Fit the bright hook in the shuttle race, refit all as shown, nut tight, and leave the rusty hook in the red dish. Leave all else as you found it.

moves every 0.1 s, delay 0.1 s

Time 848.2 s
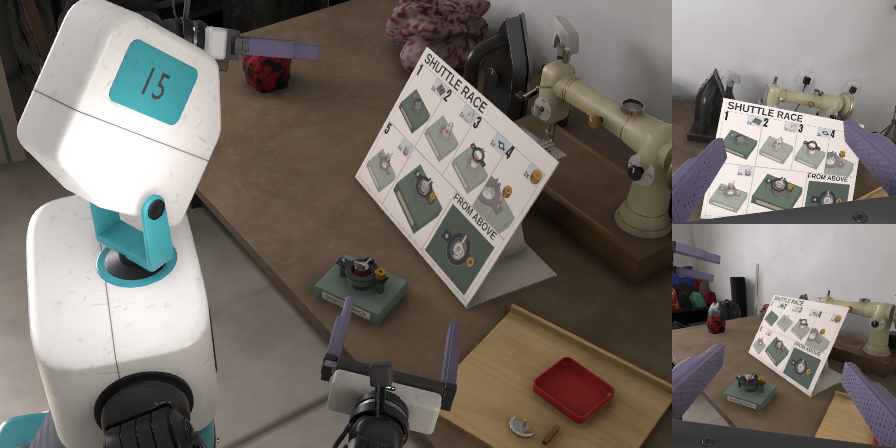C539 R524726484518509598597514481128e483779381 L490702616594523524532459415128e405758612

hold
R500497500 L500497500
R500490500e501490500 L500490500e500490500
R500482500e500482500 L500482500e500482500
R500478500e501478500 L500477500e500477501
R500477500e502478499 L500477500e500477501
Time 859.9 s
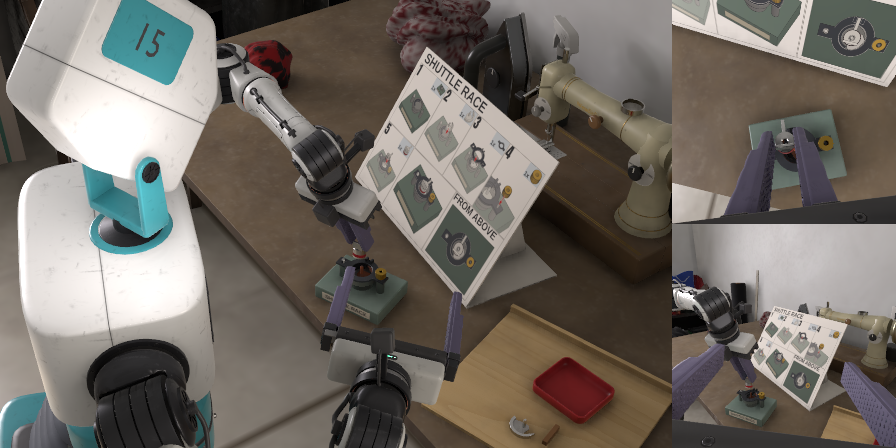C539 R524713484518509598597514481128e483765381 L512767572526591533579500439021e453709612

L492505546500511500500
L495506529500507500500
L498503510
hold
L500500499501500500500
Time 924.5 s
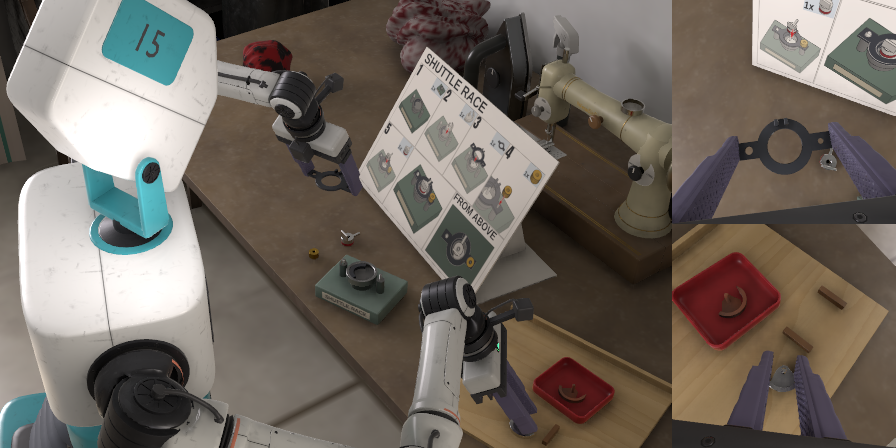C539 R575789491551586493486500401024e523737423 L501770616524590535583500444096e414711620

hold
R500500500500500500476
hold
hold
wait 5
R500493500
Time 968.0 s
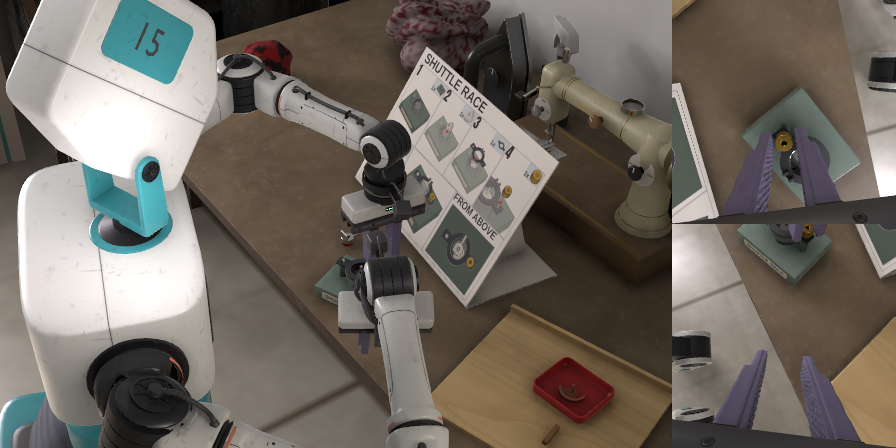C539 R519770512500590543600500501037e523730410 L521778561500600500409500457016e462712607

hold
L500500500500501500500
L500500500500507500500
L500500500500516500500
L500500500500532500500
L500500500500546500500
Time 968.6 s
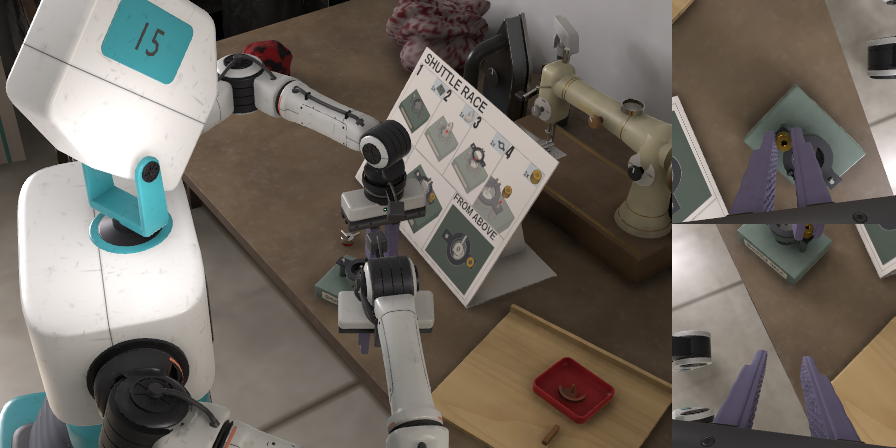C539 R519770512500590543600500501037e523730410 L521778561500600500403500475016e462712607

L500500500500552500500e499499501
L500500500500554500500
L500500500500554500500
L500500500500554500500e501497500
L500500500500554500500
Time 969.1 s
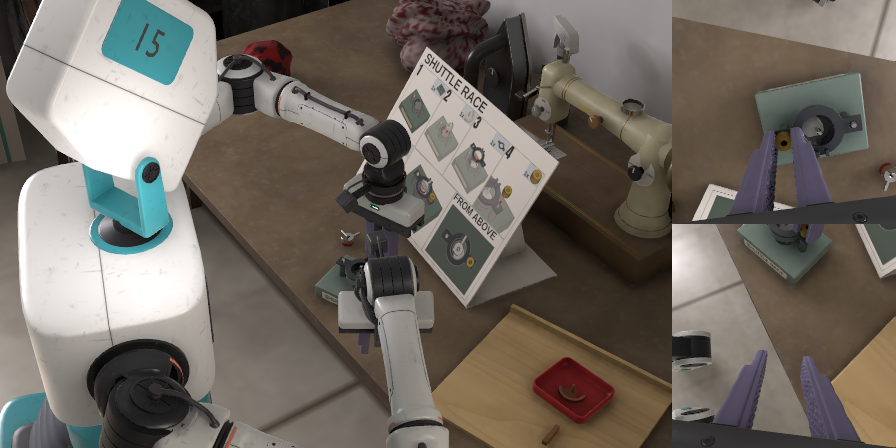C539 R519770512500590543600500500037e523731410 L521778561500600500427500568016e462713607

L500500500500554500500
L500500500500554500500
L500500500500554500500
L500500501500553500500e501497500
L500500501500553500500
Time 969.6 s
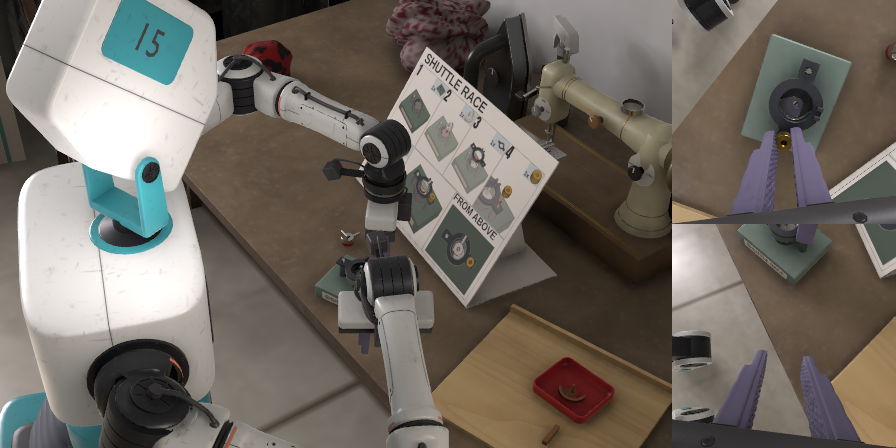C539 R519770512500590543600500501037e523731410 L521778561500600500522500598016e462713607

L500500501501554500500
L500500501501554500500
L500500501500554500500e501498500
L500500501500554500500
L500500501500554500500
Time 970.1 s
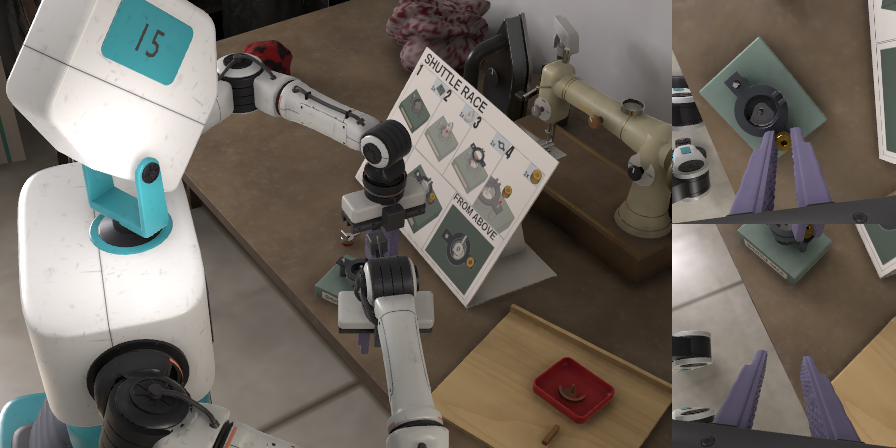C539 R519770512500590543600500501037e523731410 L521778561500600500595500532016e462712607

L500500501500553500500
L500500501500553500500e500497501
L500500501500554500500
L500500501500554500500
L500500501500554500500
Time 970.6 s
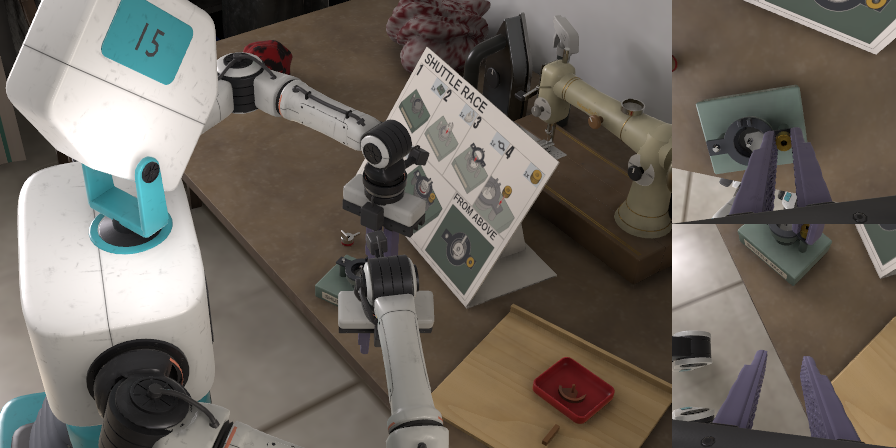C539 R519770512500590543600500501037e523730410 L521778561500600500576500435016e462712607

L500500501500554499500
L500500501500554499500e499498501
L500500501500554500500
L500500501500550500500
L500500501500531500500
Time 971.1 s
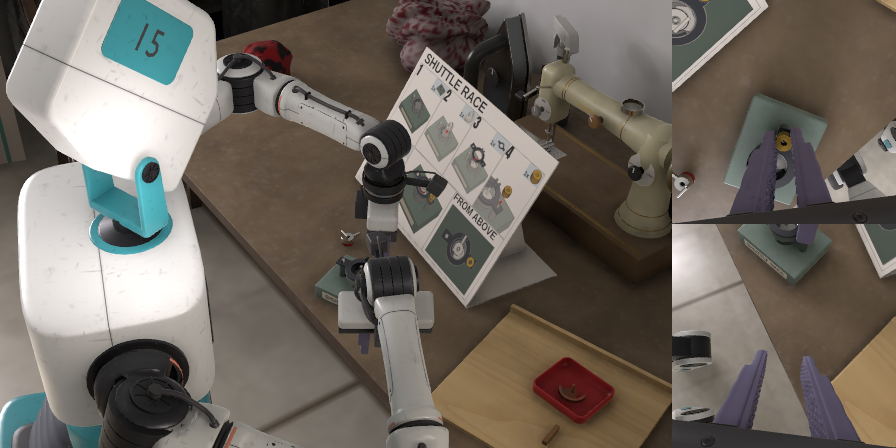C539 R519770512500590543600500501037e523731410 L521778561500600500484500401016e462712607

hold
hold
hold
L500500500500500500511
hold
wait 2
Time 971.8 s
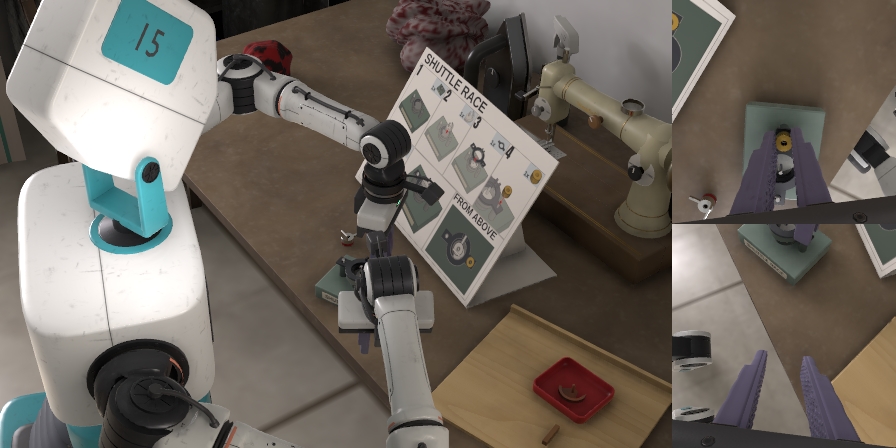C539 R519770512500590543600500501037e523731410 L521778561500600500466500406017e462712607

hold
hold
L500500500500496500500
L500500500500489500500
L500500500500476500500e501497500
L500500500500460500500
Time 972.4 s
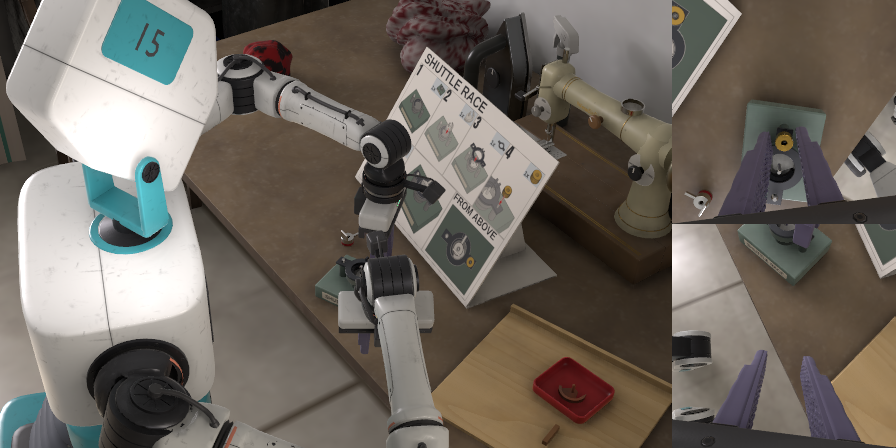C539 R519770512500590543600500501037e523731410 L521778561500600500474500404027e462713607

L500500500500449500500
L500500500500446500500
L500500500500446500500e500497501
L500500500500446500500
L500500500500447500500
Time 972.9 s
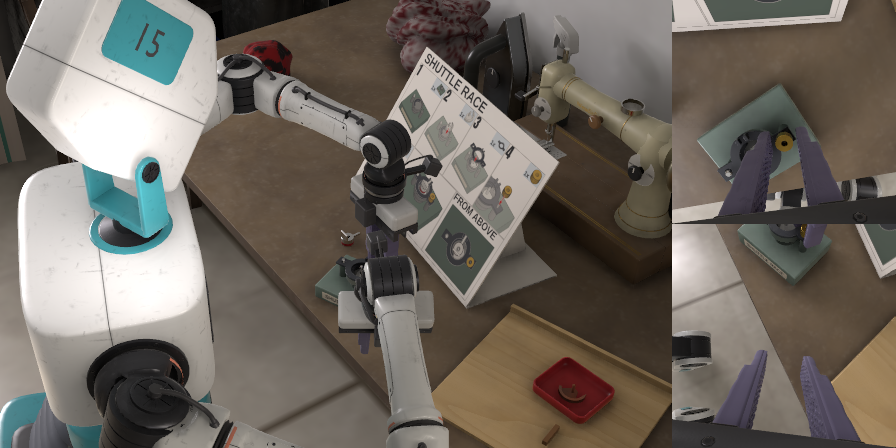C539 R519770512500590543600500501037e523730410 L521779561500600500560500420027e462712607

L500500500500447500500
L500500500500446500500
L499500500500446500500e501498500
L499500500500446501500
L500500500500446501500
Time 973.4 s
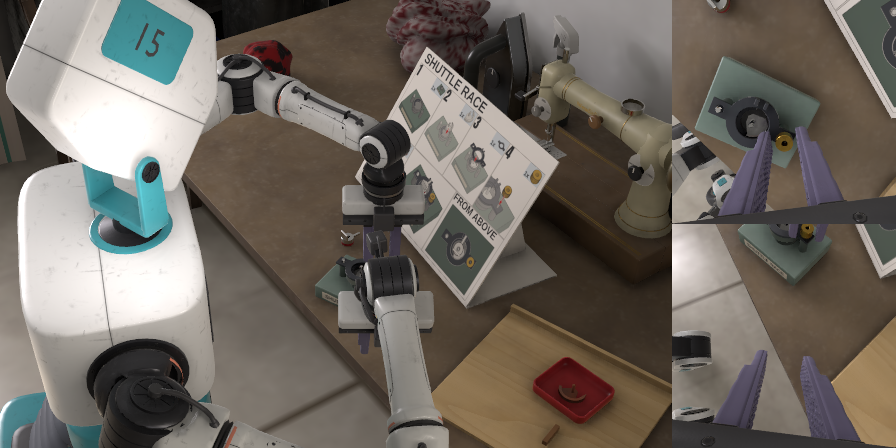C539 R519770512500590543600500501037e523731410 L521778561500600500599500511027e461712607

L501500500500446500500
L500500500500446500500e500497501
L499500500500447500500
L500500500500447500500
L500500500500446500500
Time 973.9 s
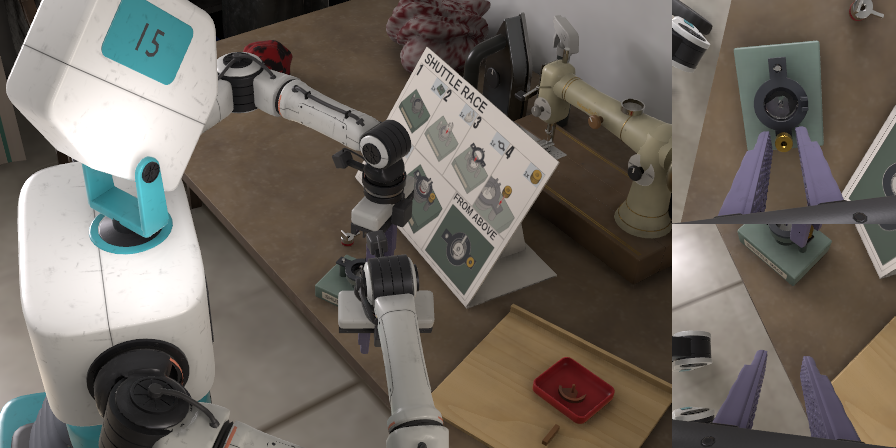C539 R519770512500590543600500501037e523730410 L521778561500600500542500591027e462712607

L500500500500446500500
L500500500500446500500e500497501
L500500500500446500500
L500500500500446500500
L500500500499446500500
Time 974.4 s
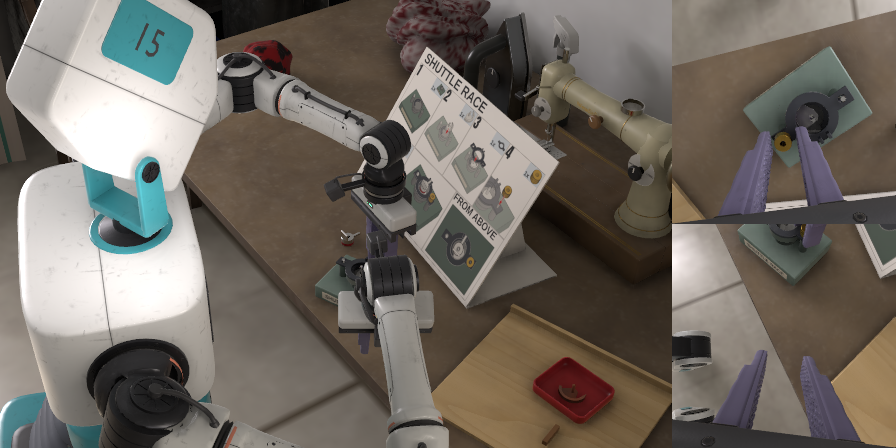C539 R519770512500590543600500501037e523731410 L521778561500600500443500582027e462712607

L500500500499447500500
L500500500500447500500e501497500
L500500500500446500500
L500500500500446500500
L500500500500459500500
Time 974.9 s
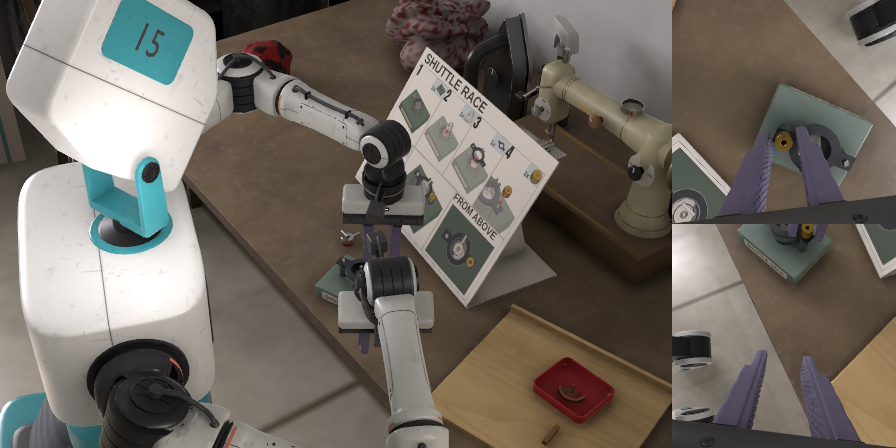C539 R519770512500590543600500501037e523731410 L521778561500600500400500494027e462712607

L500500500500481500500
L500500500500495500500
hold
hold
L500500500500500500473
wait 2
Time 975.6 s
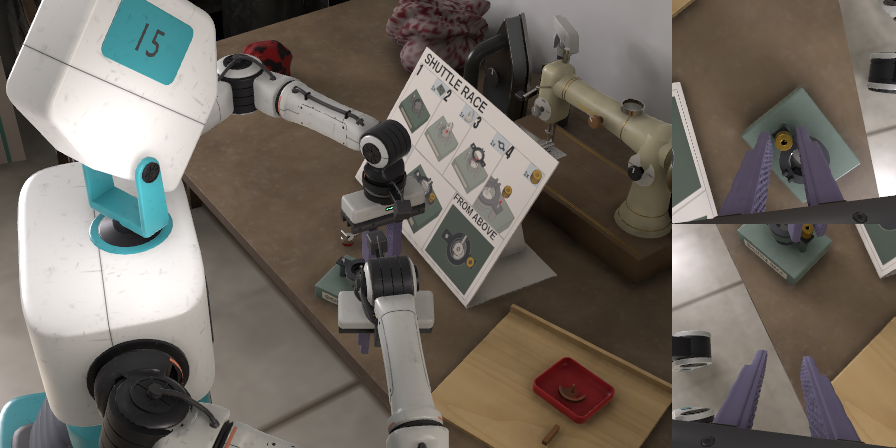C539 R519770512500590543600500501037e523731410 L521778561500600500410500457027e462712607

hold
hold
hold
L500500500500504500500
L500501500500511500500
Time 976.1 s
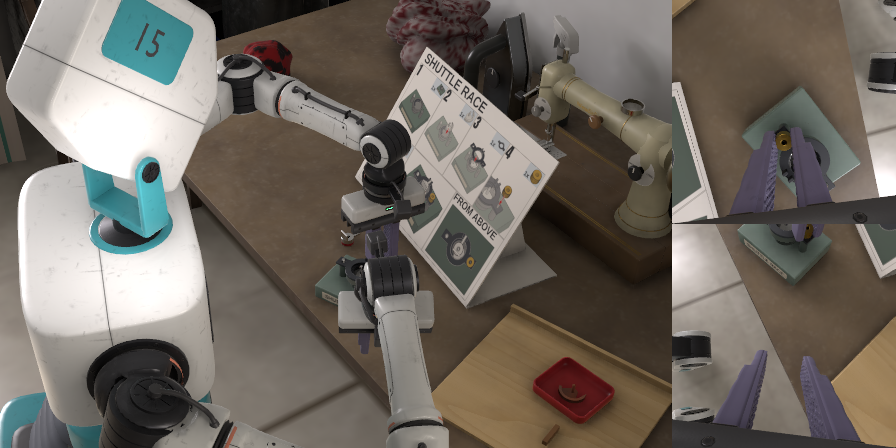C539 R519770512500590543600500501037e523731410 L521778561500600500409500457016e462712607

L500501500500524500500
L500501500500539500500e499498501
L500501500500547500500
L500501500500549500500
L500501500500550500500
